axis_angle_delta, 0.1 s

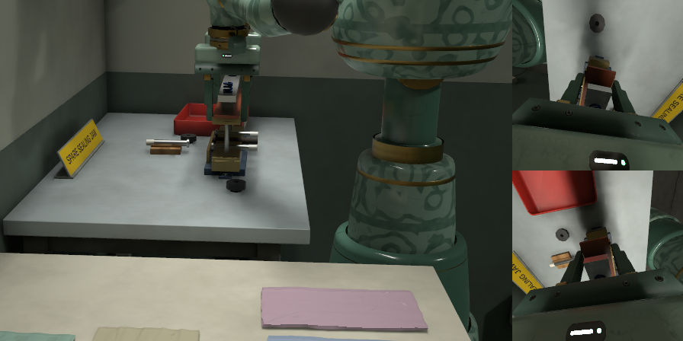R 329 -211 915, 0 -1 -100, -100 -1 0, 50. L 327 11 915, 0 0 -100, 100 1 0, 50. Base. Camera 249 1390 1202, 2 -96 -27, -100 -2 3

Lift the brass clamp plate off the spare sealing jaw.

right position: 0.1 0.0 3.0; rotation: 0.88 -0.45 0.15 0.1; gripper: 4.0
left position: 0.0 0.0 2.8; rotation: -0.98 -0.06 -0.16 0.3; gripper: 4.0
base: 0.0 0.0 0.0
